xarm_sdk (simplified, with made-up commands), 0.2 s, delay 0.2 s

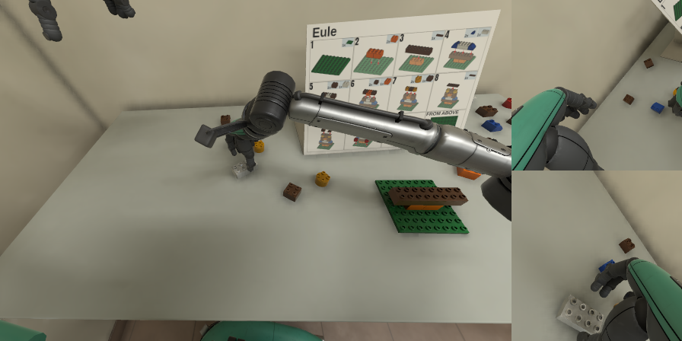R 527 126 45, 0 0 -100, 75 67 0, 54, tips 15 12 124, 23 81 125, 6 81 125, -9 40 66, -21 39 59. L 498 300 333, 0 -1 -100, -99 17 0, 96, tips 15 12 123, 21 -106 124, 4 -106 125, -13 -107 122, -28 -104 102. Base. Head 11 33. Camera 218 17 379, 62 16 -76, 18 -98 -6
right.set_servo_cartesian([526.9, 125.8, 45.0, 179.8, 0.0, 131.7])
right.set_gripper_position(478)
right.move_thumb(14.7, 12.1, 124.2)
right.move_index(23.4, 81.1, 125.1)
right.move_middle(6.1, 81.1, 125.0)
right.move_ring(-9.5, 39.8, 66.2)
right.move_little(-21.5, 39.3, 59.4)
left.set_servo_cartesian([497.7, 299.5, 332.7, -179.8, -0.4, -99.7])
left.set_gripper_position(850)
left.move_thumb(15.1, 12.0, 123.1)
left.move_index(21.1, -105.7, 124.2)
left.move_middle(4.0, -106.2, 125.3)
left.move_ring(-12.5, -106.9, 121.5)
left.move_little(-28.1, -104.4, 102.2)
base.move(0.0, 0.0, 0.0)
head.move(10.9, 32.5)

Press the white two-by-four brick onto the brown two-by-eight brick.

right.set_servo_cartesian([525.5, 124.4, 22.7, 179.8, -0.1, 132.5])
right.set_gripper_position(347)
right.move_thumb(14.7, 19.9, 124.2)
right.move_index(23.4, 73.5, 125.1)
right.move_middle(6.1, 72.9, 125.0)
right.move_ring(-9.5, 39.9, 66.3)
right.move_little(-21.3, 39.3, 59.4)
left.set_servo_cartesian([497.9, 299.3, 332.6, -179.8, -0.4, -99.7])
base.move(-0.1, -0.1, 0.0)
